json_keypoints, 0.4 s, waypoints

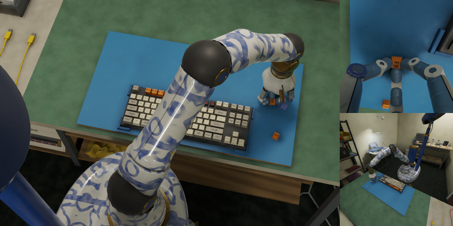R 477 -291 887, 0 0 -100, 27 96 0, 9, tips 0 -15 147, 12 8 147, -6 3 146. Base. Camera -254 -189 2132, 44 13 -89, 22 -97 -3
{"arm": {"points": [476.8, -291.3, 1007.4, 472.8, -305.2, 887.4, 480.6, -277.7, 887.4], "thumb": [0.0, -15.4, 147.1], "index": [11.6, 8.5, 146.7], "middle": [-6.1, 3.5, 145.9]}, "base": [0.0, 0.0, 0.000]}

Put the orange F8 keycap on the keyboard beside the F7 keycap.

{"arm": {"points": [456.2, -220.4, 1051.2, 448.3, -226.0, 931.2, 464.0, -213.7, 931.2], "thumb": [0.0, -10.9, 145.3], "index": [8.1, 3.8, 144.8], "middle": [-3.8, 2.0, 146.1]}, "base": [0.0, 0.2, 0.000]}
